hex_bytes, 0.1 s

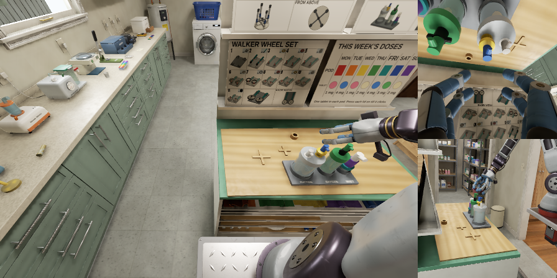R 453 399 394, -19 77 61, -96 -1 -29, 54, tips 19 -36 147, 18 34 147, -18 34 147, -18 -34 147. Base. Head 0 47. Camera 657, 0 73 68, 100 0 0

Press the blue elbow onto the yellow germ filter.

7DE81776C800800800860800800800800800800800800800800800800800800800800800
